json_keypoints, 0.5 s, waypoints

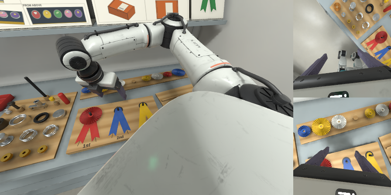R 461 -227 78, 20 -32 -92, -86 -51 -1, 109. L 382 198 248, 0 -1 -100, 30 -95 0, 128. Base. Head -52 46. Camera 120 -63 415, 43 -55 -72, -78 -62 0
{"right": {"points": [436.5, -188.4, 188.7, 515.9, -194.4, 78.2, 405.3, -260.3, 77.2]}, "left": {"points": [381.9, 198.7, 367.7, 404.0, 127.5, 248.0, 359.1, 268.6, 247.3]}, "base": [0.0, 0.0, 0.000], "head": [-0.902, 0.801]}

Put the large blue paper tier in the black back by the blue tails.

{"right": {"points": [389.8, -372.9, 186.7, 469.2, -387.1, 76.9, 354.6, -446.0, 77.3]}, "left": {"points": [382.1, 198.6, 367.3, 404.2, 127.5, 247.6, 359.4, 268.6, 247.1]}, "base": [-0.1, 0.0, 0.000], "head": [-0.901, 0.800]}
